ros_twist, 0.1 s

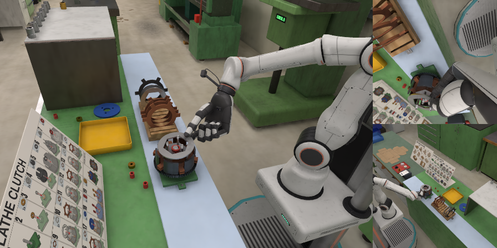R 475 -136 956, 87 48 -14, -19 6 -98, 0, tips 21 56 176, 23 74 178, 9 64 89, -15 61 79, -31 60 72. Base. Camera 710 506 1498, -27 -77 -59, -95 30 4

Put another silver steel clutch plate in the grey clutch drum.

twist: {linear: {x: 0.015, y: -0.003, z: -0.015}, angular: {x: 0.00, y: 0.00, z: 0.00}}
gripper: {position: 0.000}
thumb: {thumb_x: 0.000, thumb_y: 0.000, thumb_z: 0.000}
index: {index_x: 0.000, index_y: 0.000, index_z: 0.000}
middle: {middle_x: 0.000, middle_y: 0.000, middle_z: 0.000}
ring: {ring_x: 0.000, ring_y: 0.000, ring_z: 0.000}
little: {little_x: 0.000, little_y: 0.000, little_z: 0.000}
cmd_vel: {linear: {x: 0.000, y: 0.000}, angular: {z: 0.00}}
